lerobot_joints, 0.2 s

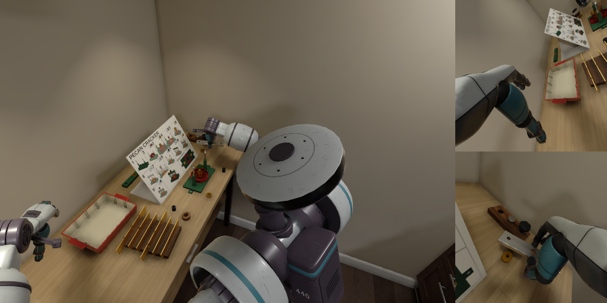R joints 76 50 -45 89 26 -91 75, 835 -474 55, 3 -3 -100, 62 -78 4, 13, tips 24 35 133, 26 81 135, 9 55 80. L joints 45 89 -7 119 86 -54 -9, 640 448 281, 27 13 -95, -80 59 -15, 119, tips 21 14 152, 30 -130 154, 6 -130 154. Torso joints 453. Base. Camera -61 406 1011, 51 -59 -63, -73 -68 6
{"right_j1.pos": 75.9, "right_j2.pos": 49.8, "right_j3.pos": -45.1, "right_j4.pos": 89.4, "right_j5.pos": 26.3, "right_j6.pos": -91.3, "right_j7.pos": 74.7, "right_grip.pos": 11, "right_thumb_x.pos": 24.0, "right_thumb_y.pos": 34.7, "right_thumb_z.pos": 133.1, "right_index_x.pos": 26.2, "right_index_y.pos": 81.4, "right_index_z.pos": 135.2, "right_middle_x.pos": 8.6, "right_middle_y.pos": 55.0, "right_middle_z.pos": 79.6, "left_j1.pos": 45.1, "left_j2.pos": 89.1, "left_j3.pos": -7.2, "left_j4.pos": 119.2, "left_j5.pos": 86.1, "left_j6.pos": -54.1, "left_j7.pos": -8.5, "left_grip.pos": 100, "left_thumb_x.pos": 21.4, "left_thumb_y.pos": 13.5, "left_thumb_z.pos": 151.9, "left_index_x.pos": 29.9, "left_index_y.pos": -129.7, "left_index_z.pos": 153.6, "left_middle_x.pos": 5.8, "left_middle_y.pos": -130.2, "left_middle_z.pos": 154.5, "t1.pos": 452.8, "forward.pos": 0.0, "left.pos": 0.0, "turn_left.pos": 0.0}

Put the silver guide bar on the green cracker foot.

{"right_j1.pos": 78.0, "right_j2.pos": 50.5, "right_j3.pos": -45.2, "right_j4.pos": 94.6, "right_j5.pos": 27.9, "right_j6.pos": -96.7, "right_j7.pos": 75.2, "right_grip.pos": 0, "right_thumb_x.pos": 25.5, "right_thumb_y.pos": 47.7, "right_thumb_z.pos": 128.3, "right_index_x.pos": 28.1, "right_index_y.pos": 68.9, "right_index_z.pos": 130.1, "right_middle_x.pos": 8.6, "right_middle_y.pos": 54.6, "right_middle_z.pos": 79.7, "left_j1.pos": 45.4, "left_j2.pos": 88.8, "left_j3.pos": -7.1, "left_j4.pos": 119.2, "left_j5.pos": 86.0, "left_j6.pos": -54.5, "left_j7.pos": -8.5, "left_grip.pos": 100, "left_thumb_x.pos": 21.3, "left_thumb_y.pos": 13.5, "left_thumb_z.pos": 151.9, "left_index_x.pos": 29.9, "left_index_y.pos": -129.5, "left_index_z.pos": 153.6, "left_middle_x.pos": 5.8, "left_middle_y.pos": -130.0, "left_middle_z.pos": 154.5, "t1.pos": 451.7, "forward.pos": -0.2, "left.pos": -0.1, "turn_left.pos": 0.0}
